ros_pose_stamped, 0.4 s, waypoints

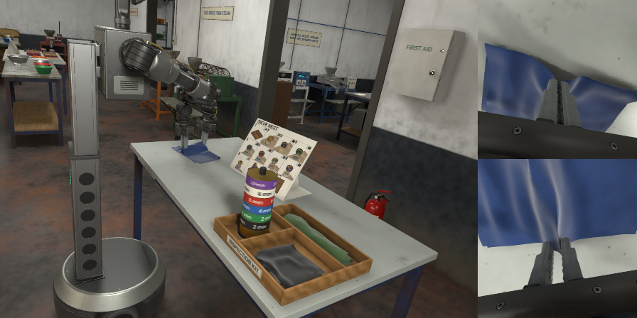R 401 108 57, 9 4 -99, 33 -95 0, 13. L 535 154 58, -10 -4 -99, 33 -94 0, 4. Base. Camera -227 -1581 654, 47 81 -34, 88 -46 12
right_pose: {position: {x: 0.4009, y: 0.1080, z: 0.0574}, orientation: {x: -0.985, y: -0.165, z: -0.050, w: 0.010}}
right_gripper: {position: 0.0125}
left_pose: {position: {x: 0.5350, y: 0.1544, z: 0.0584}, orientation: {x: 0.984, y: 0.169, z: -0.052, w: 0.010}}
left_gripper: {position: 0.0036}
base: {forward: 0.0000, left: 0.0000, turn_left: 0.000}

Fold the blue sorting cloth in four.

right_pose: {position: {x: 0.4003, y: 0.1117, z: 0.0515}, orientation: {x: -0.987, y: -0.155, z: -0.049, w: 0.009}}
right_gripper: {position: 0.0419}
left_pose: {position: {x: 0.5350, y: 0.1545, z: 0.0584}, orientation: {x: 0.984, y: 0.171, z: -0.054, w: 0.009}}
left_gripper: {position: 0.0000}
base: {forward: -0.0003, left: 0.0000, turn_left: 0.000}
